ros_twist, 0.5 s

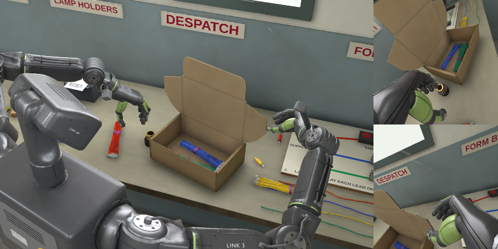R 641 -217 211, -1 84 -54, 100 2 3, 30, tips 15 24 124, 21 69 125, 4 69 125, -13 70 121, -28 72 110. L 499 206 113, -7 -4 -100, -80 60 3, 50, tips 15 -14 124, 21 -79 125, 4 -79 125, -12 -80 122, -28 -82 110. Base. Camera -381 -629 1114, 62 44 -64, 57 -82 0

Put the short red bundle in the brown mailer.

right_twist: {linear: {x: 0.000, y: 0.002, z: 0.000}, angular: {x: 0.00, y: 0.00, z: 0.00}}
right_gripper: {position: 0.030}
right_thumb: {thumb_x: 0.000, thumb_y: 0.000, thumb_z: 0.000}
right_index: {index_x: 0.000, index_y: 0.000, index_z: 0.000}
right_middle: {middle_x: 0.000, middle_y: 0.000, middle_z: 0.000}
right_ring: {ring_x: 0.000, ring_y: 0.000, ring_z: 0.000}
right_little: {little_x: 0.000, little_y: 0.000, little_z: 0.000}
left_twist: {linear: {x: -0.021, y: 0.143, z: -0.054}, angular: {x: 0.03, y: -0.13, z: -0.57}}
left_gripper: {position: 0.050}
left_thumb: {thumb_x: 0.000, thumb_y: 0.000, thumb_z: 0.000}
left_index: {index_x: 0.000, index_y: 0.000, index_z: 0.000}
left_middle: {middle_x: 0.000, middle_y: 0.000, middle_z: 0.000}
left_ring: {ring_x: 0.000, ring_y: 0.000, ring_z: 0.000}
left_little: {little_x: 0.000, little_y: 0.000, little_z: 0.000}
cmd_vel: {linear: {x: 0.000, y: 0.000}, angular: {z: 0.000}}
